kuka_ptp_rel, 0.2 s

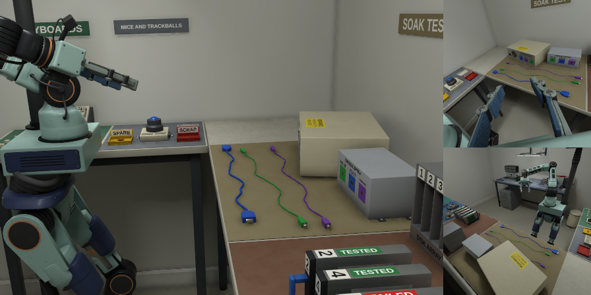R joints -19 -58 -78 126 8 67 85, 232 -207 325, 74 51 -44, 61 -79 9, 63. Torso joints 380. Camera 387 -1313 481, 7 96 -28, 100 -8 -3

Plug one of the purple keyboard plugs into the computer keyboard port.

PTP_REL {A1 -7.51, A2 1.78, A3 -1.17, A4 2.93, A5 0.22, A6 -5.05, A7 -0.55}
GRIP(52.2)
